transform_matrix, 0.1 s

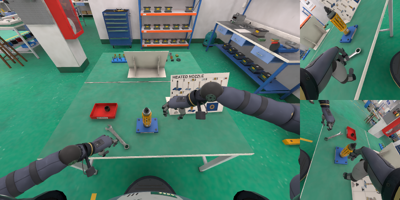R 431 -116 230, -1 1 -100, 39 92 1, 52, tips 15 13 124, 23 80 125, 7 81 125, -10 40 66, -21 39 60. L 324 222 51, 6 -5 -100, -75 66 -8, 17, tips 17 -25 107, 17 -70 108, 6 -44 74, -10 -40 66, -21 -39 60. Base. Head 0 48. Camera 129 0 686, 67 0 -74, 0 -100 0
right matrix: -0.920 0.391 -0.005 0.431 0.391 0.920 0.014 -0.116 0.010 0.011 -1.000 0.230; gripper: 0.052; thumb: 0.015 0.013 0.124; index: 0.023 0.080 0.125; middle: 0.007 0.081 0.125; ring: -0.010 0.040 0.066; little: -0.021 0.039 0.060
left matrix: -0.664 -0.746 0.061 0.324 -0.748 0.662 -0.051 0.222 -0.002 -0.079 -0.997 0.051; gripper: 0.017; thumb: 0.017 -0.025 0.107; index: 0.017 -0.070 0.108; middle: 0.006 -0.044 0.074; ring: -0.010 -0.040 0.066; little: -0.021 -0.039 0.060
base: 0.000 0.000 0.000
head: 0.001 0.837

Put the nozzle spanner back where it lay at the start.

right matrix: -0.848 0.530 -0.002 0.440 0.530 0.848 0.011 -0.146 0.008 0.008 -1.000 0.250; index: 0.023 0.081 0.126; little: -0.021 0.039 0.059
left little: -0.021 -0.039 0.059
